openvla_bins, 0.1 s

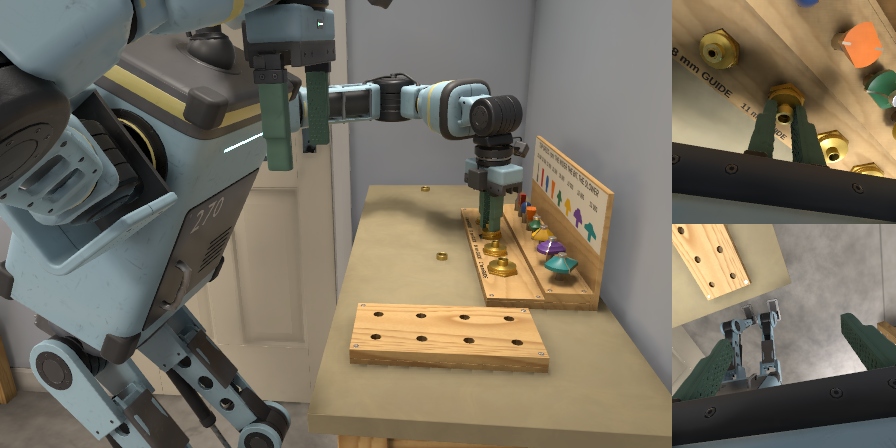R -33 -78 505, 4 94 33, -25 33 -91, 110. L 300 -2 1021, 5 94 35, 40 30 -87, 16. Base. Camera 396, -4 -94 -33

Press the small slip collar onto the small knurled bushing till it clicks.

128 128 128 128 128 128 255 128 128 127 128 128 128 1 128 128 128
